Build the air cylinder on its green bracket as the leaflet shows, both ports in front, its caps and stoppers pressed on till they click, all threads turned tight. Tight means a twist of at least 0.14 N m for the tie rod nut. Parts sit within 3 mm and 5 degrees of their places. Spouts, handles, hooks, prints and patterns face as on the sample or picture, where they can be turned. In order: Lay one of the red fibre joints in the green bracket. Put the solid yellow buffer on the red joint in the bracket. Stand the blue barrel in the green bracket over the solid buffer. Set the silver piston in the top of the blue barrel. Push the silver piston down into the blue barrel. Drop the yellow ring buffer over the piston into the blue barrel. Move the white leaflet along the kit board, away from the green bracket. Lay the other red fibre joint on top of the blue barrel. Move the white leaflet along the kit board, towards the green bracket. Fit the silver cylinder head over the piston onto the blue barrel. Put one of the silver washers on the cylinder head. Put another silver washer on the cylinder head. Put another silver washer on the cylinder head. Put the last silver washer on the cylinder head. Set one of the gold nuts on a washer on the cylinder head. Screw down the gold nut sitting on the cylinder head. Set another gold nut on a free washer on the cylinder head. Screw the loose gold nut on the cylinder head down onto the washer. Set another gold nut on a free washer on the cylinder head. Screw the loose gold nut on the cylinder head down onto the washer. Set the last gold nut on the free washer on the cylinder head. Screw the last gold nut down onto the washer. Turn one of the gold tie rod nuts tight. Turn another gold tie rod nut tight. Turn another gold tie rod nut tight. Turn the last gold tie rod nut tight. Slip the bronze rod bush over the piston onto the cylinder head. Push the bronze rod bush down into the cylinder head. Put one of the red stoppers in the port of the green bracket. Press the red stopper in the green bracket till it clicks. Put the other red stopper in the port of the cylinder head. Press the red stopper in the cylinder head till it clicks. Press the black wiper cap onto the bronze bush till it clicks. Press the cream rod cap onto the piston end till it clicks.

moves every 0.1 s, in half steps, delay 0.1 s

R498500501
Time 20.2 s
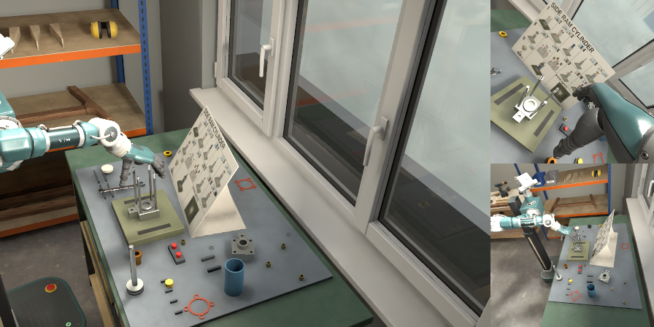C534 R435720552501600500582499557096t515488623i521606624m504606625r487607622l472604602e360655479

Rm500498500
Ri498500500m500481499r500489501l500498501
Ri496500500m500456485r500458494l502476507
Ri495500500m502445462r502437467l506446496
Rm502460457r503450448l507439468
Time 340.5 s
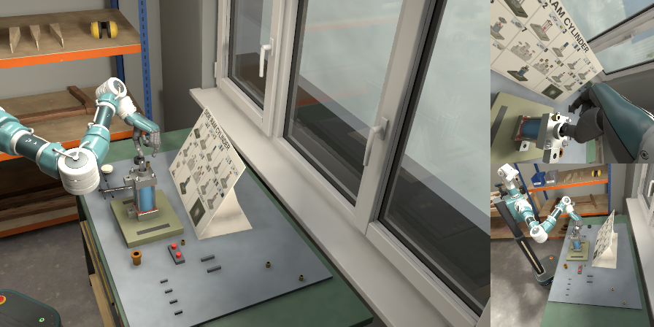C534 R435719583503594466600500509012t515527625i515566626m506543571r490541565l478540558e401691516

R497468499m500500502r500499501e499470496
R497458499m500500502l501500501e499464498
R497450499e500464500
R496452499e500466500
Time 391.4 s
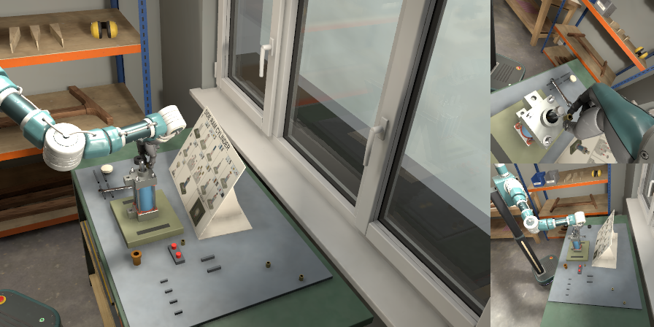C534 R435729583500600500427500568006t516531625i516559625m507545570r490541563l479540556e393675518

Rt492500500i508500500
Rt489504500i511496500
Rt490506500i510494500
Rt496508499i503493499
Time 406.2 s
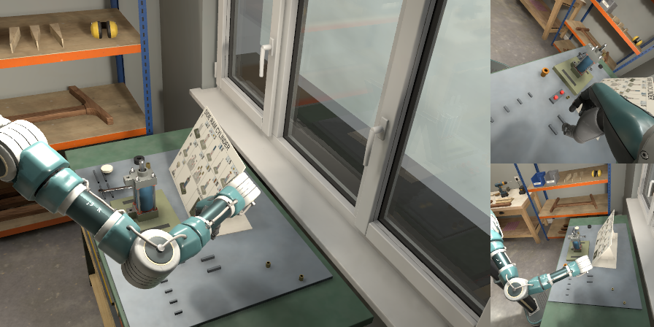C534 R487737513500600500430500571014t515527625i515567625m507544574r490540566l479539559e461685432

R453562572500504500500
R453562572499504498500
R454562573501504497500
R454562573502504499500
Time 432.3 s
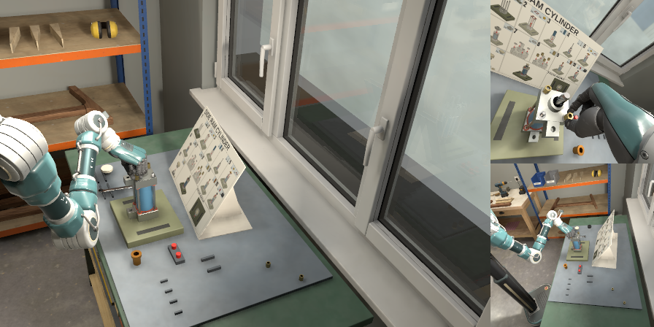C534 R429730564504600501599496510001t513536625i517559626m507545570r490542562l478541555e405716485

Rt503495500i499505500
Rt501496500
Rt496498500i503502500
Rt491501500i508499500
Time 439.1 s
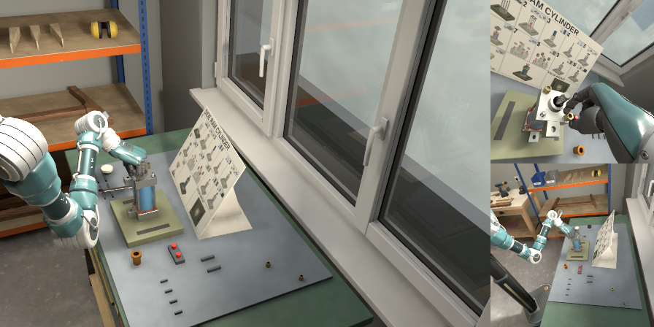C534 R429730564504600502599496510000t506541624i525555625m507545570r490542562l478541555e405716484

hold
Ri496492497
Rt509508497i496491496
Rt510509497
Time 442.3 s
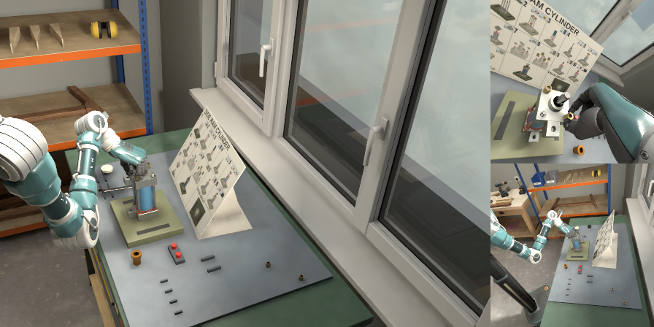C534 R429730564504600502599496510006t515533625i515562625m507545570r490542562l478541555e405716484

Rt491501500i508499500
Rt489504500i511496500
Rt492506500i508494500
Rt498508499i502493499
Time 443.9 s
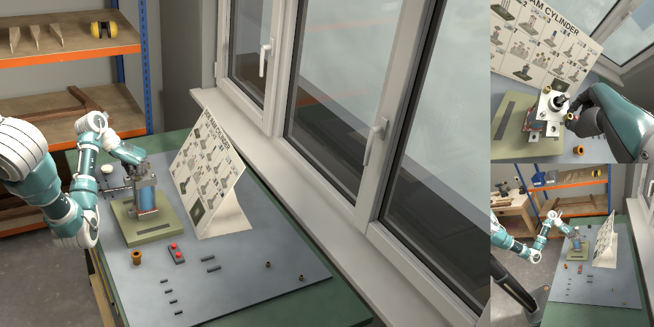C534 R429730564504600501599496510001t513536625i517558625m507545570r490542562l478541555e405716484

Rt502497500i498504500
Rt502496500i499505500
Rt499497500i502503500
Rt493499500i506500500
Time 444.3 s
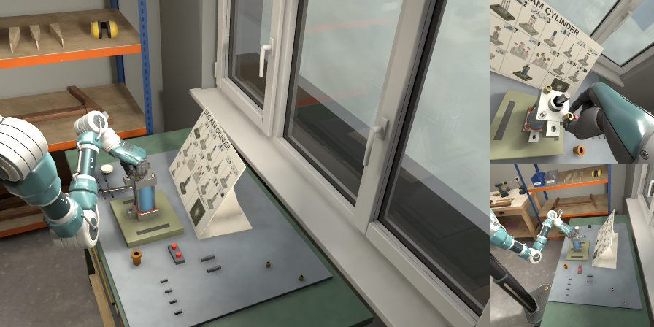C534 R429730564504600502599496510007t515532625i516563626m507545570r490542562l478541555e405716484

R497500499t489503500i510497500
Rt489506500i510495500
Rt495507499i505494499
Rt503510498i498491498
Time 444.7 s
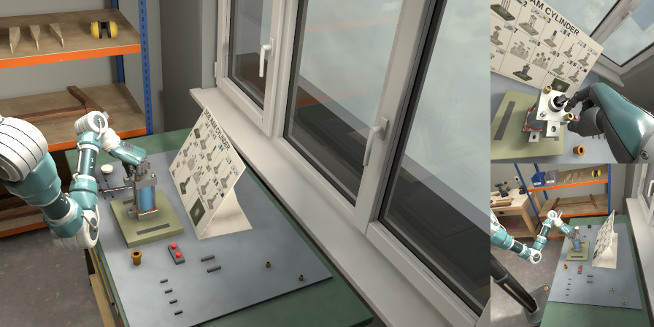C534 R429730564504600502599496510000t503537625i527558626m507545570r490542562l478541555e405716484

Rt510512498i495488497
Rt510510498i495488497
Rt510506499i496492497
Rt510506499
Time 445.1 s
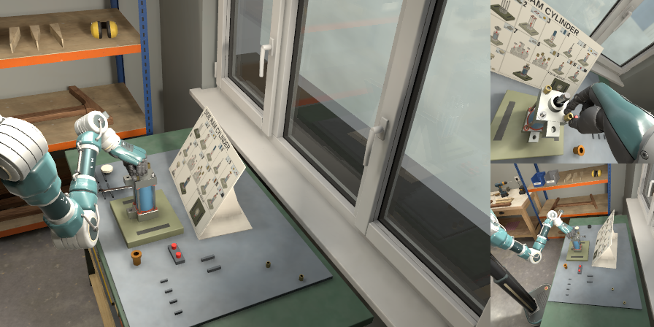C534 R429730564504600502599496510000t507541624i524556626m507545570r490542562l478541555e405716484

Rt510507498i496491496
Rt510509497
Ri497490496
Rt510511496i498489496
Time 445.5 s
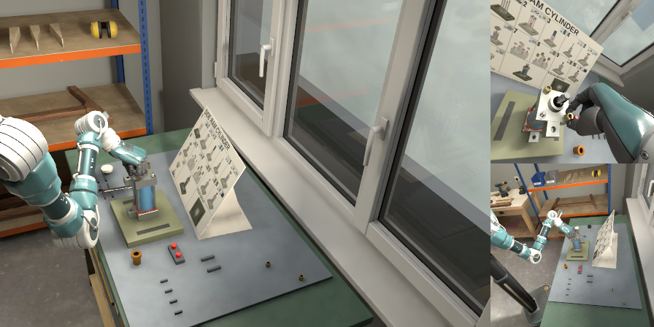C534 R429730564504600502599496510000t509538625i520558626m507545570r490542562l478541555e405716484

Ri498489496
hold
hold
Rt503498500i498503500
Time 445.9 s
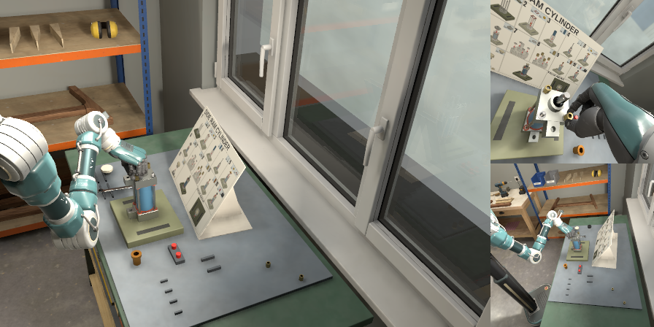C534 R429730564504600501599496510001t513536625i517558626m507545570r490542562l478541555e405716484

Rt503495500i498505500
Rt501496500i499505500
Rt495498500i504502500
Rt490502500i509498500
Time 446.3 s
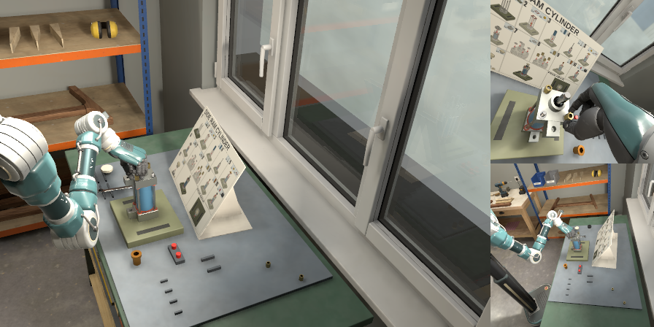C534 R429730564504600501599496510008t514532625i517563626m507545570r490542562l478541555e405716484

Rt489505500i511495500
Rt493507499i507494499
Rt500508499i501493499
Rt507511498i496490497
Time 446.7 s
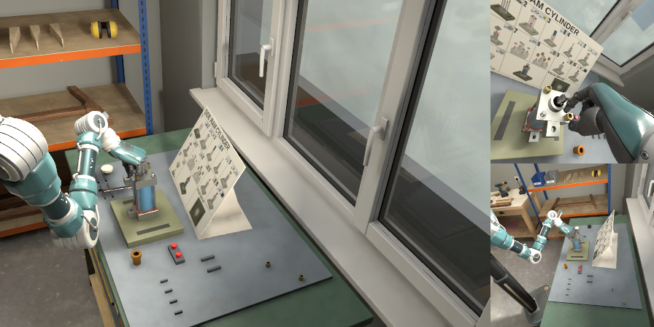C534 R429730564504600502599496510000t504538624i527557625m507545570r490542562l478541555e405716484

Rt510512498i494488496
Rt510506499i495491497
Rt510506499i497492497
Rt510507498i497491497
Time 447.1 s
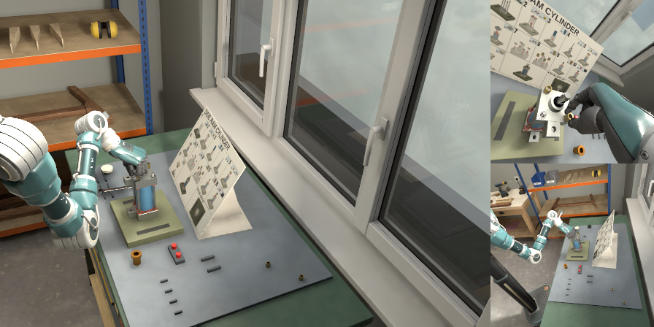C534 R429730564504600502599496510000t508539625i523557626m507545570r490542562l478541555e405716484

Rt509509497
Rt509510497i496490496
Rt509511496
Ri498488495
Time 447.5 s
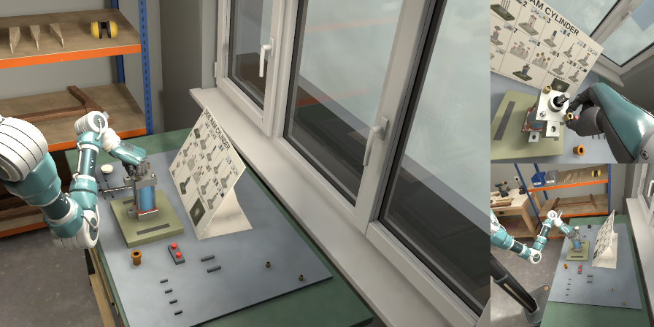C534 R429730564504600502599496510000t511537625i518558626m507545570r490542562l478541555e405716484

Rt508513495
hold
Rt503499500i499501500
Rt503496500i499504500
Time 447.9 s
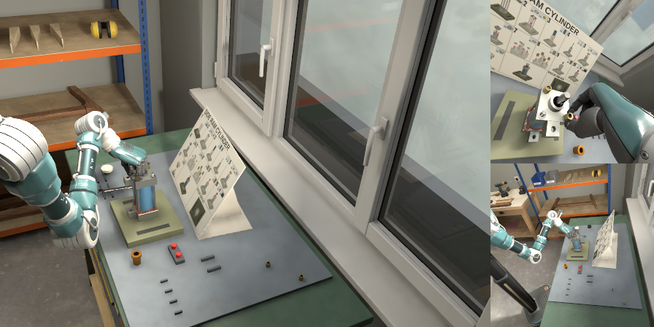C534 R429730564504600501599496510002t514535625i516559626m507545570r490542562l478541555e405716484

Rt502496500i499505500
Rt497497500i502503500
Rt492500500i507500500
Rt488504500i510496500
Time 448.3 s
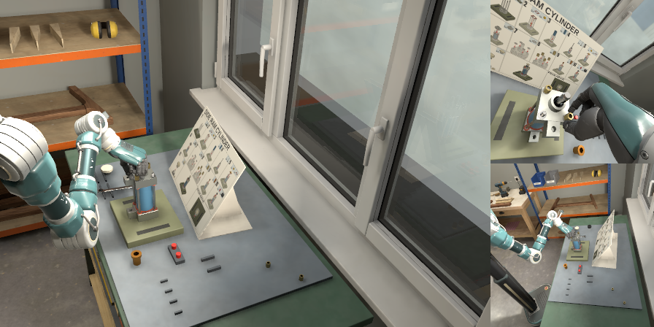C534 R429730564504600502599496510008t512531625i519563626m507545570r490542562l478541555e405716484

Rt490506500i509495500
Rt497508499i504493499
Rt505510499i498491498
Rt510512498i495488496
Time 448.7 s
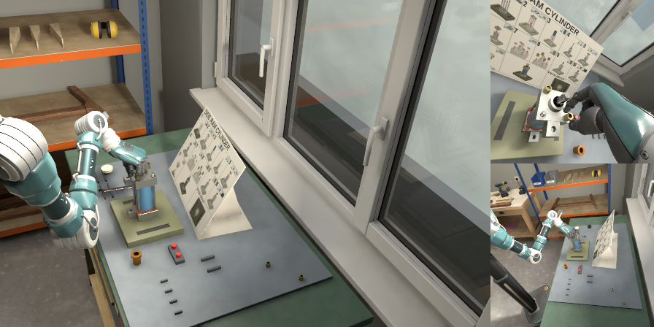C534 R429730564504600502599496510000t505540624i526555625m507545570r490542562l478541555e405716484

Rt511507499i495491497
hold
Ri496492497
Rt509508497i496491496
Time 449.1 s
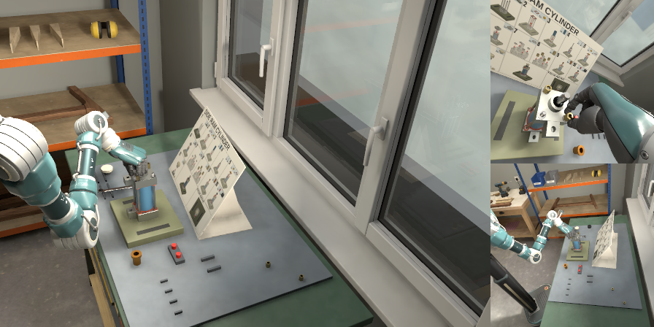C534 R429730564504600502599496510000t508539625i523556626m507545570r490542562l478541555e405716484

Rt509509497
Rt510510496i497490496
Rt509511496i497489496
Rt509512496
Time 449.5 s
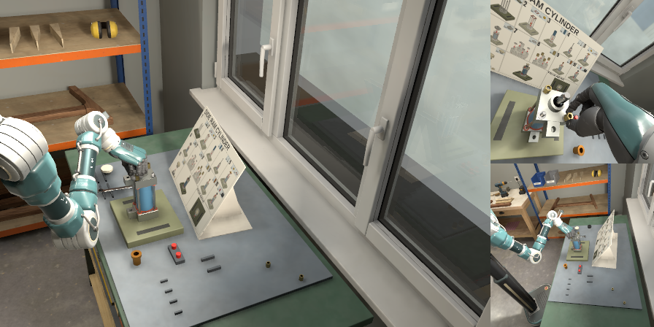C534 R429730564504600501599496510000t512536625i519558626m507545570r490542562l478541555e405716484

hold
Rt503500500i499501500
Rt502497500i499503500
Rt502496500i499505500
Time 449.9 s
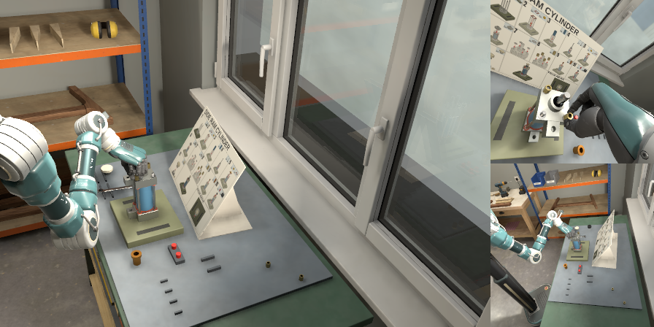C534 R429730564504600502599496510004t515534625i516560626m507545570r490542562l478541555e405716484

Rt499497499i501503499
Rt494499500i505501500
Rt489503500i509498500
Rt489506500i510495500
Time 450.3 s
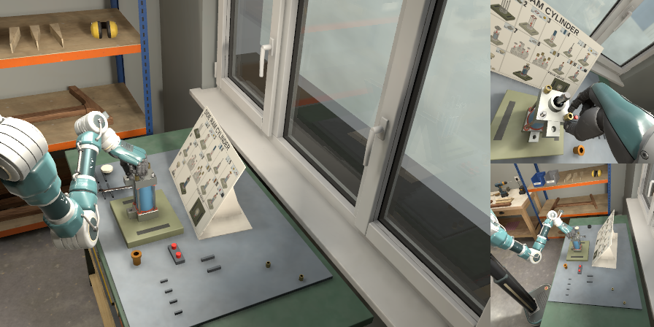C534 R429730564504600502599496510007t509532625i521562626m507545570r490542562l478541555e405716484

Rt494507499i506494499
Rt502509499i500492499
Rt508511498i495489497
Rt510511498i495488497
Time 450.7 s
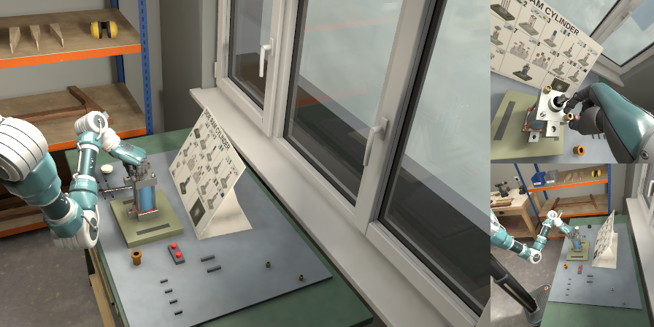C534 R429730564504600502599496510000t506541624i525555625m507545570r490542562l478541555e405716484

Rt510506499i496492497
Rt510506499
Rt510507498i496492496
Rt510508497i496491496
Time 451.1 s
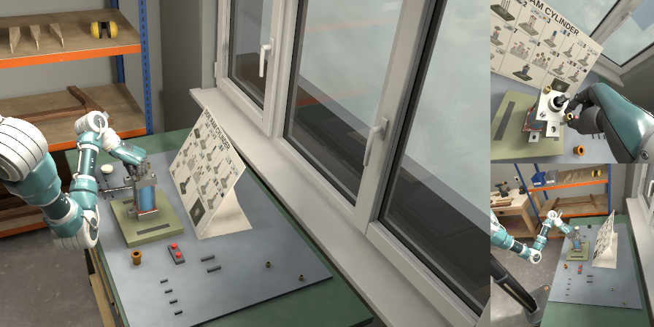C534 R429730564504600502599496510000t508539625i523557626m507545570r490542562l478541555e405716484

Rt510510497
Rt509511496i497489496
Rt509512496
hold
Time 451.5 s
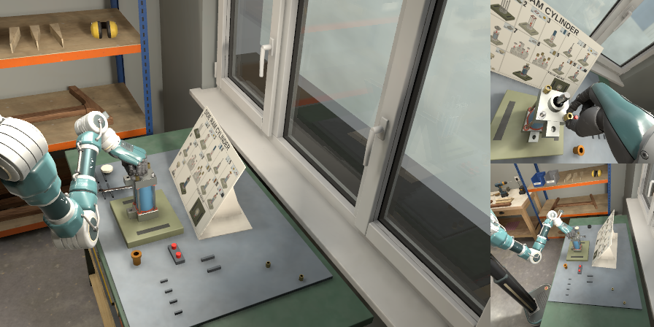C534 R429730564504600502599496510000t512536625i517558626m507545570r490542562l478541555e405716484

hold
Rt503499500i499502500
Rt502496500i498505500
Rt501496499
